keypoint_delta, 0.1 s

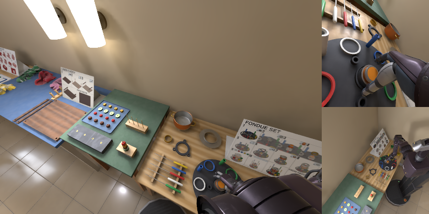R 333 775 132, 2 100 1, -37 0 93, 79, tips 12 -7 104, 20 85 106, 5 85 106, -9 34 51, -18 33 47. Base. Head -17 47. Camera 824, 0 73 68, 100 0 0

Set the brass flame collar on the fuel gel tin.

R500500500502500496498500504t500500500i500501500m500501500r500501504l501500502 B500500500
